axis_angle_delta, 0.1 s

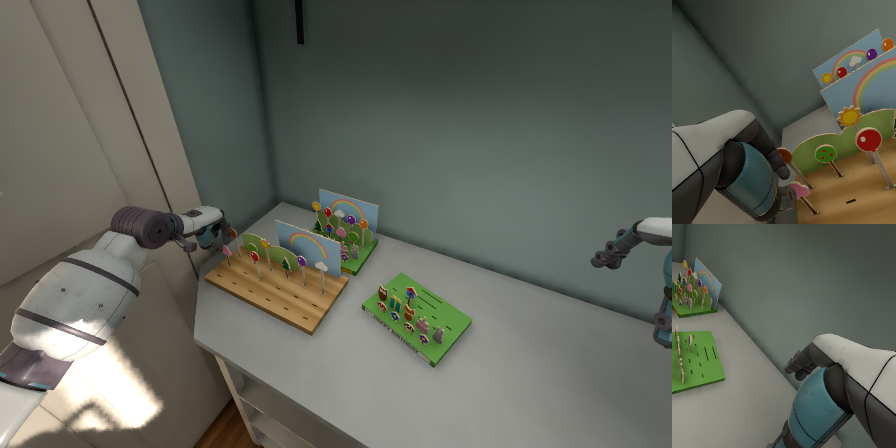R 546 -391 323, 0 0 -100, 100 0 0, 119, tips 21 -14 152, 30 130 154, 6 130 155. L 801 416 114, 28 -5 -96, -94 20 -29, 3, tips 22 -41 153, 24 -74 155, 9 -54 93. Base. Head 7 37. Camera 187 11 684, 79 10 -61, 13 -99 0

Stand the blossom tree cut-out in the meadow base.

right position: 0.0 0.0 0.0; rotation: -1.00 0.04 0.07 0.1
left position: 0.0 -0.1 -1.7; rotation: -0.60 -0.80 0.00 0.9; gripper: 0.3; thumb: -0.1 0.0 0.0; index: 0.0 0.0 0.0; middle: 0.0 0.0 0.0
base: 0.0 0.0 0.0
